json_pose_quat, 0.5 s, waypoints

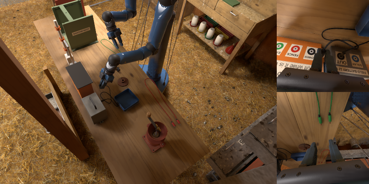R 294 6 135, -12 49 -87, -97 -24 0, 36. L 567 255 92, 50 1 -87, -2 100 0, 12. Base. Camera 762 961 1102, -32 -45 -84, -85 53 4
{"right": {"position": [0.294, 0.006, 0.135], "rotation": [0.161, -0.762, 0.594, 0.202], "gripper": 0.036}, "left": {"position": [0.567, 0.255, 0.092], "rotation": [0.258, -0.009, 0.966, 0.003], "gripper": 0.012}, "base": [0.000, 0.000, 0.000]}

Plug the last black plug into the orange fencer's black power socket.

{"left": {"position": [0.579, 0.228, 0.070], "rotation": [0.258, -0.010, 0.966, 0.003], "gripper": 0.000}}
